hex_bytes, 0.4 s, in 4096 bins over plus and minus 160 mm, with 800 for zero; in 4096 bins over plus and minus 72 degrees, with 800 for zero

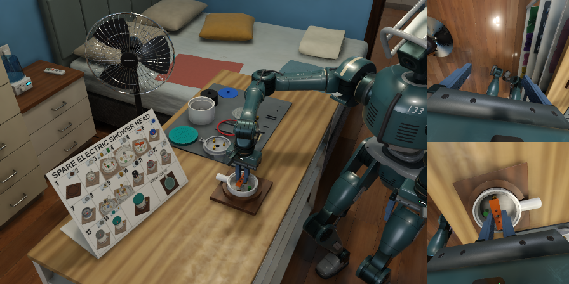R 97 931 998, 0 100 1, -89 -1 46, 17. L 490 765 639, 0 100 0, -76 0 65, 110. Base. Camera 1802, 0 61 79, 100 0 0

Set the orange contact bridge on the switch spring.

8037FB839800800800FFD800800800800800800000800800800
